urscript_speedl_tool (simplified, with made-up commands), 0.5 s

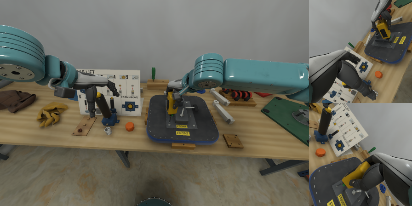R 84 317 338, 1 100 3, -37 -2 93, 34, tips 23 20 124, 22 71 125, 5 68 125. L -179 260 272, 0 100 0, -42 0 -91, 96, tips 15 12 123, 21 -106 124, 4 -106 125. Base. Camera 1337, 0 69 72, 100 0 0

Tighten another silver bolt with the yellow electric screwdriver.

right: speedl(in_tool([0.000, 0.000, 0.003, 0.00, 0.00, 0.00]), a=5)
right: rq_move(203)
right: set_thumb([-0.002, 0.000, 0.002])
right: set_index([0.000, 0.000, 0.000])
right: set_middle([0.000, 0.000, 0.000])
left: speedl(in_tool([0.000, 0.000, 0.000, 0.00, 0.00, 0.00]), a=5)
left: rq_move(0)
left: set_thumb([0.000, 0.000, 0.000])
left: set_index([0.000, 0.000, 0.000])
left: set_middle([0.000, 0.000, 0.000])
set_base([0.000, 0.000, 0.000])
